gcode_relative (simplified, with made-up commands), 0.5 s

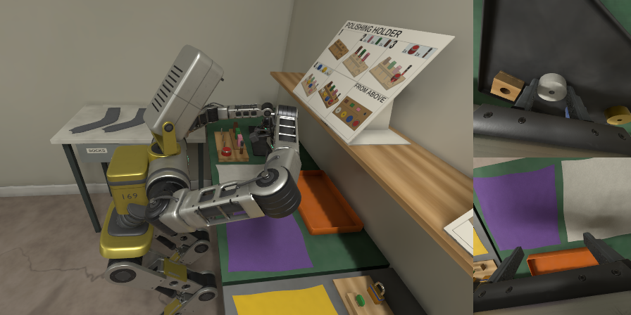R 394 -86 185, 0 0 -100, 0 100 0, 110. L 586 386 21, 30 5 -95, -18 98 0, 49. Base. Camera 95 -673 661, 22 80 -55, 97 -22 8

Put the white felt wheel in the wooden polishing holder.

T2 G91 G1 X-9.1 Y4.7 Z29.0 A0.0 B0.0 C0.0 S39.0
